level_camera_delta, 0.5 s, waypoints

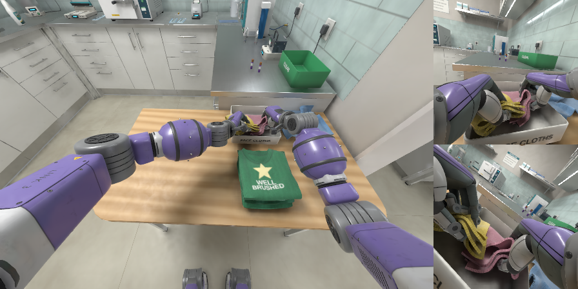R 225 471 501, -7 94 34, -19 -35 92, 15, tips 15 26 124, 15 68 125, 7 43 74, -10 40 66. L 142 450 453, 69 70 19, 5 22 -98, 0, tips 12 -38 123, 16 -58 124, 7 -45 63, -10 -43 55. Base. Head 0 52. Camera 1310, 0 78 62, 100 0 0

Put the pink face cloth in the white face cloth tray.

R502498495495500498507t500494500i500506500m500500500r500500500 L500500500t505486495i502513495m500500500r500500500
